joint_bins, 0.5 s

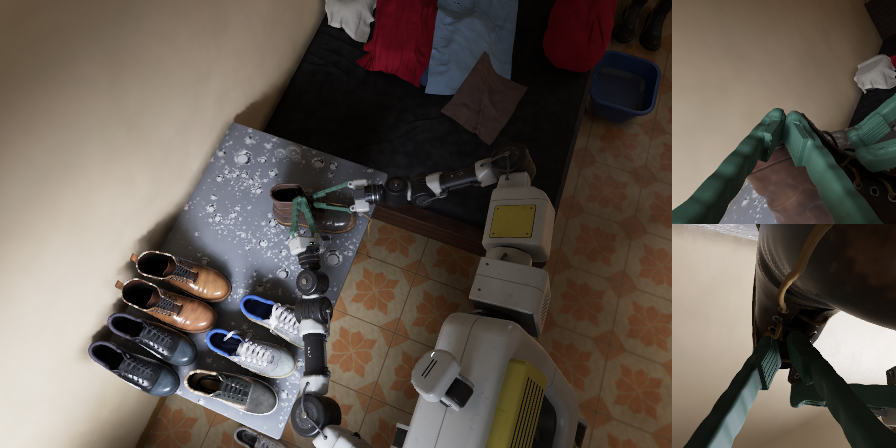R joints 108 84 -100 110 26 2 -122, 704 -436 117, 90 44 -6, -43 84 -33, 8. L joints 107 -17 -82 56 12 -9 -163, 734 -385 190, 52 -85 10, -57 -43 -70, 0. Torso joints 208. Camera 352 135 1540, 17 -34 -93, -93 -38 -4

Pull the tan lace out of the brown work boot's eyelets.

126 126 128 127 132 126 130 19 128 128 128 128 128 128 128 1 128
